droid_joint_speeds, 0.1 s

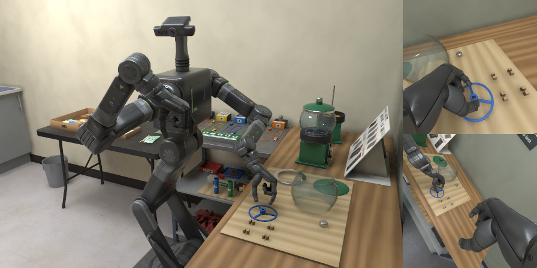R joints -36 76 85 103 106 -105 -19, 261 -508 404, 0 0 -100, 88 48 0, 36, tips 15 12 125, 15 81 126, 6 44 74, -10 41 66, -21 39 60. L joints 63 -4 -93 81 21 -66 112, 445 -213 65, 4 -45 -89, -100 -9 0, 23, tips 15 -21 124, 15 -74 125, 7 -43 74, -10 -40 66, -21 -39 60. Torso joints 389. Base. Camera 736 -1271 718, -43 84 -33, 89 45 -2

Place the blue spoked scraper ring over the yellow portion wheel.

[0.00, 0.00, 0.00, 0.00, 0.00, 0.00, 0.00, 0.63, 0.000, 0.000, 0.000, 0.000, 0.000, 0.000, 0.000, 0.000, 0.000, 0.000, 0.000, 0.000, 0.000, 0.000, 0.000, -0.25, -0.02, -0.04, -0.24, -0.26, 0.24, 0.02, 0.76, 0.000, 0.000, 0.000, 0.000, 0.000, 0.000, 0.000, 0.000, 0.000, 0.000, 0.000, 0.000, 0.000, 0.000, 0.000, 0.001, 0.000, 0.000, 0.00]
